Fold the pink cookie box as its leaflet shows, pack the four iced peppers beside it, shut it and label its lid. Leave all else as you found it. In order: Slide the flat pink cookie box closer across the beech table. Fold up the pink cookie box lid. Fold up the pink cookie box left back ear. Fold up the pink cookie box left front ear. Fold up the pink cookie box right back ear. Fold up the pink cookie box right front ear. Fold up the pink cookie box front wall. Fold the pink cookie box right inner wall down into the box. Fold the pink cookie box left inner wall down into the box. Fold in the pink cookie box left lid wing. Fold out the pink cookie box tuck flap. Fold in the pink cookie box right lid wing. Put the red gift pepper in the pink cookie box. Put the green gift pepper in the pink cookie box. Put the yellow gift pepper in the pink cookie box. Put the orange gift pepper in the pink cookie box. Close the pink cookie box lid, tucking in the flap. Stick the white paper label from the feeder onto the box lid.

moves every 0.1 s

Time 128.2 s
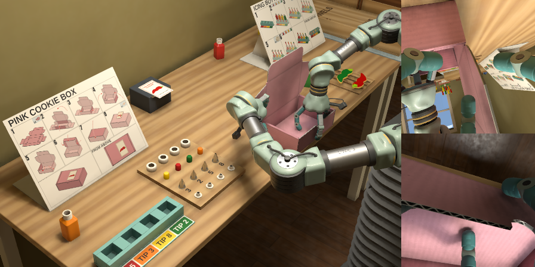C536 R600774638500600492422495438080t500451646i541524647m459524646e660686667 L548748622531562572405516527059t500537639i532481639m467481639e556719515

R502507500 L526506514500498501500
Rm498500501 L528503500500496500500
L530501488500493500500
Rm497500501 L532500485500492500500
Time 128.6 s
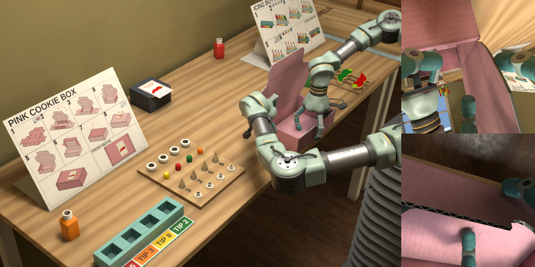C536 R600774638500600493422496438080t500451646i541524647m459524646e659686666 L556750625528562573404516524060t500538639i532481639m467481639e556720513

Rt500501501 L535500491500491501500
R503507500 L537500501500491502500
Rm496501502 L534498513501490503500t500495499
L528497524501489504500e496501520
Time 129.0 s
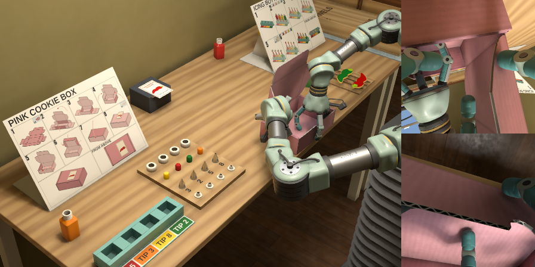C536 R600774638501600493422496438080t500451647i542524647m459524646e659686666 L566750623519562576402513513062t500541640i532481639m467481639e557720509

L520496532501488504500t500494499e495503531
Rm495501501 L513496536501488505500t500494499e496507538
L505498538502486506500e498511540
Rm495501501 L498500535502485506500
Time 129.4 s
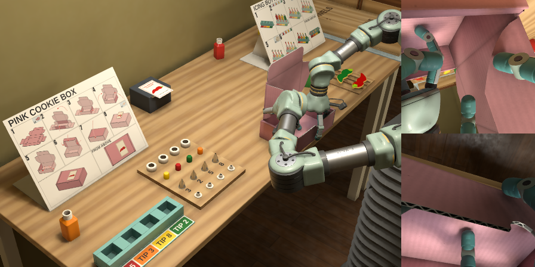C536 R600774638500600493422496438081t500451647i541524647m458524647e660686666 L571750634504562578400508499058t500536639i532481639m467481639e556722519

Rt500501500 L496500526502488505500
L498499512501494502500
R503506499498499499500 L502498493500504499500
R503504499498498499500 L505497475499513496500t500502501
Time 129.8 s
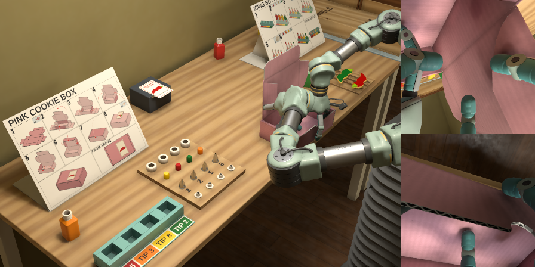C536 R600774638500600493422496438081t500452647i542524647m458524646e659686666 L570750639495561579401505490057t500534638i532481639m467481639e556724525

R502497499498495499500m495501501 L501498462498518494500
R502486500498492500500 L497498456499518493500t500503501
R504468502499492500500 L503496458500513495500t500503501
R505450504499495500500t500504500i497498500m503500500 L514493463500507497500t500505503i504498504m497498504
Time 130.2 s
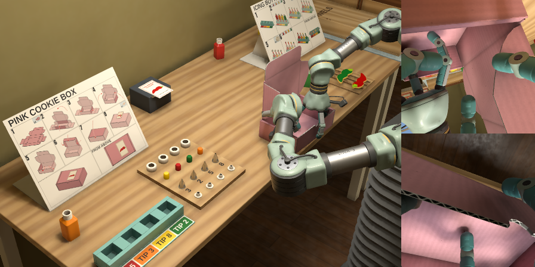C536 R600770638501600492426495432083t500452647i542524647m454525647e660684667 L570750626514562577401512508059t500537639i532481639m467481639e557719510

R508440505t500505499i496497499m510496497 L524491468t500506506i505497506m496497506
R509441506499499501500t500505497i496497498m510496496 L527491473498499499500
R510454509498498503500t500505496i496497496m505498499 L523493482493494498500t500503503
R511470513497496506500t500502499i498499500m502499500 L518495490488490496500t500501501i500500501
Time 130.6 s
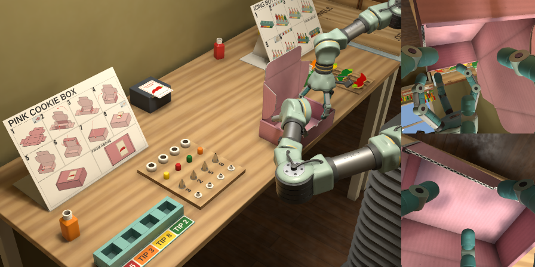C536 R602752640500600491428494431069t500458644i537521645m463521644e666672668 L577748616515563576401514508070t500543645i538478645m463478645e558717502

R512481517496495508500t500506499i492496498m509495498 L514496497484487495500e492490525
R513485519496494509500t500501499i499500498m503498497 L513497500483485494500e491489531
R513486518496494509500t500505499i493496498m507496499 L513496500483485495500
R514486517496494509500t500510496i488493495m511493497 L513496499483484495500
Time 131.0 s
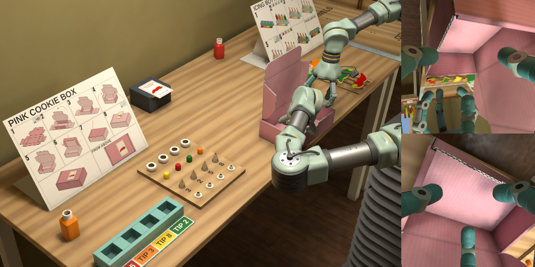C536 R606746646491599486434484427059t500462643i532519643m468519643e676670675 L581747615509575565403520490070t500543646i537478645m463478645e555713511

R513486517496494509500t500498499i502501499m497502499 L512496499482484495500
R513486517496494509500t500497498i503502496m497502496 L512496500482484495500t500504501i503498501m496498501
R511486517496494509500t500498495i504502495m495503495 L512497502482485495500t500505501i505497501m495497501
R509486517496494509500m500500494 L511499505482485494500t500505501
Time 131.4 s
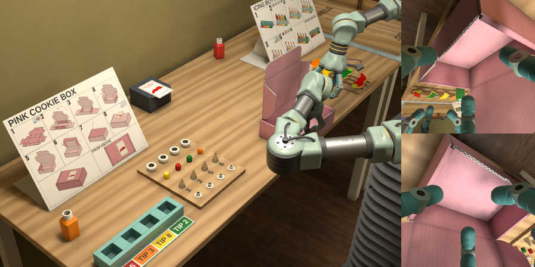C536 R609743651483597481440475424056t500463641i531518640m469518640e687671681 L584747615504586552407522470074t500545646i539478646m461477646e553709524

R505484516495494509500i497499494m503498494 L510501510483485494500
R502482515495494510500t500501498i498499496m503498495 L509502514483485494500
R499482515496494510500t500501498 L508503517483485495500
R498482514496494509500t500502497 L508503518482485495500
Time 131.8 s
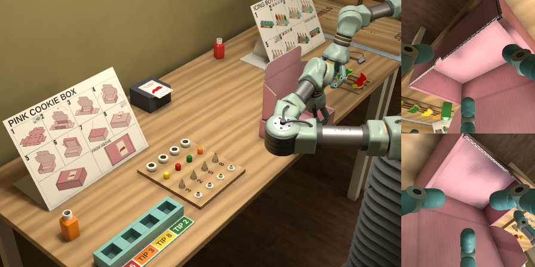C536 R610737656475593475449465421050t500466636i528516633m472516633e694673685 L587748618503594534415520451081t500549647i542476646m458476646e554705539

R497482514496494509500t500502500i497498499m503499499 L508503519482484495500
R497482514496494509500t500505500i492495496m508495496 L508504519482484495500
R497482514496494509500t500501499i501500500m499500500 L508504519483484495500
R497481515496494510500t500503498i498499501m502499501 L507506518484485495500
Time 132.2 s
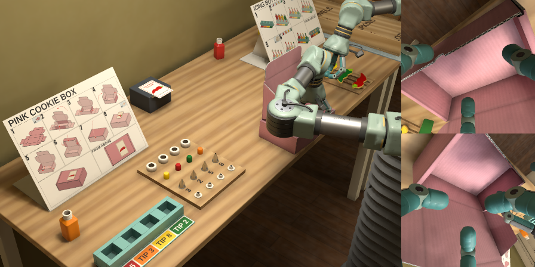C536 R608731662466588468460456420040t500470634i523513631m477513631e698675687 L590750624505599512429512431081t500549647i542476646m458476646e557702555

R494480518495493511500t500502498i498499502m502499502 L506515514487488495500
R491480521494492513500 L504527510490491497500
R486480526493490515500t500505500 L503540504494494498500
R483480528492489517500t500506498i495497497m505497497 L501548501
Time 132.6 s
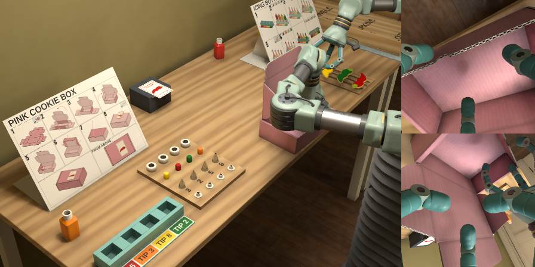C536 R605724668458581459474446420036t500472632i522512633m478512632e700680688 L591758628508600500438505422081t500549647i542476646m458476646e560705563

R482482528492489517500t500503500i497498500m503499500 L500545499500497500500
R482484525493490515500t500503500i497498500m503498500 L500537499500496500500
R482487522494492514500t500503501 L501525499500494500500
R482490519495493512500t500501500m500500501 L501517499500493500500
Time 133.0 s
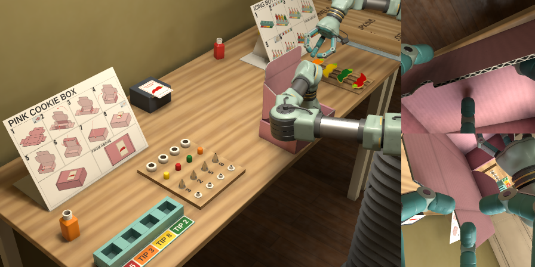C536 R599719677451570448492437423028t500477632i519511632m481511632e695686688 L591770628509600499441504419081t500549647i542476646m458476646e561714563

R486493514496494510500t500507496i489494494m510494494 L501513499
R490495509t500501500i500500501m501500500 L501512499500496500500
R495497504499498504500t500505499i494497497m507496497
Rt500498503i505503503m496503503 L501508498
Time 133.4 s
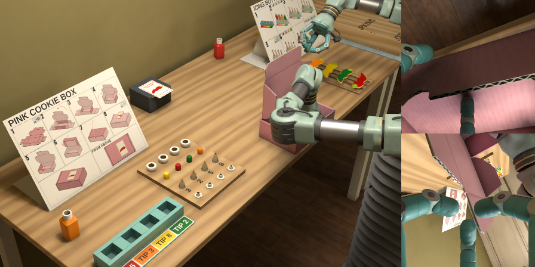C536 R594717681447562441504433426019t500481631i514508631m486508630e689688686 L591774629508600500446504416081t500549646i542476646m459475646e561716563

L501508498
Lm498501501
Rt500499500 Lm497501502
Lt500499501
hold
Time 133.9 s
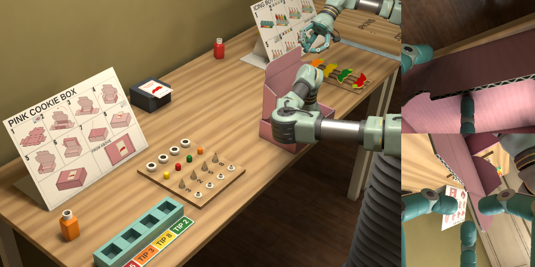C536 R594717682447561441504433426025t500479633i518510633m483510632e689689686 L591774629507600500446504416081t500550646i542476646m459476646e561716563

Lm496500502
R499500499
hold
R499500498 Lt500498500m495500501
hold
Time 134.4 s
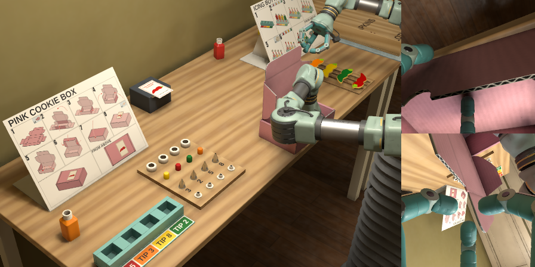C536 R594717682447561441504433426025t500479632i518510633m483510632e688689686 L591774629507600500446504416081t500549647i542476646m460476646e561716563

hold
R500499499 Lm494500501
hold
R495499495 Lt500497500m493500502
R485499488500501500500
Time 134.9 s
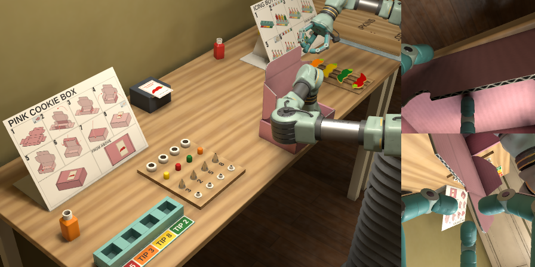C536 R593717682447561441504433426025t500479632i518510633m483510632e688689686 L591774629507600500446504416081t500549646i542476646m459476646e561716563

R477499481
R473499475 Lm492500502
R478499477503499503500
R487498483508495507500
